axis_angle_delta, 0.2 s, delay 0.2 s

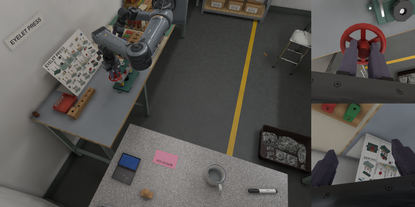R 426 -59 967, 44 18 -88, -42 91 -3, 94. L 343 385 1037, 0 0 -100, -73 -69 0, 22. Base. Camera 11 1195 1919, 6 -56 -83, -100 -5 -4

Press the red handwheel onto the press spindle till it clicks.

right position: 0.0 0.0 0.0
left position: -0.1 -0.9 2.7; rotation: 0.02 0.00 -1.00 1.0; gripper: 1.2
base: 0.0 0.0 0.0
